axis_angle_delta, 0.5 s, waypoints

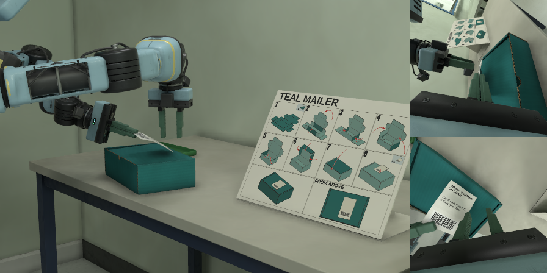R 621 -70 923, 1 0 -100, 79 -62 0, 34. L 534 -2 921, 70 -66 -27, -26 11 -96, 0. Base. Camera -46 -1662 1235, 43 89 -18, 90 -44 -1

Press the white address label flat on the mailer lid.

right position: 0.5 5.0 -2.5; rotation: 0.03 -0.13 -0.99 24.7
left position: -0.5 0.0 -3.3; rotation: -0.48 0.87 0.13 6.2; gripper: 0.0
base: 0.0 0.0 0.0
